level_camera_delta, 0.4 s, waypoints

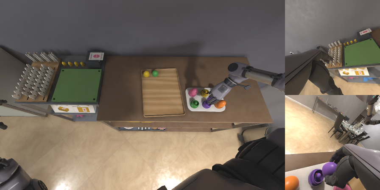R 460 728 269, -1 100 0, -73 0 -69, 39, tips 15 19 124, 23 72 125, 5 73 125, -12 42 56, -28 40 51. L -583 485 114, 0 100 0, 49 0 -87, 96, tips 15 12 123, 26 -105 124, 5 -106 125, -16 -106 122, -40 -102 103. Camera 850, 0 92 38, 100 0 0

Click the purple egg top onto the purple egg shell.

R511500497500499500485t501512498i500495499m500494498r500499501l500500501 L500500500500500500500
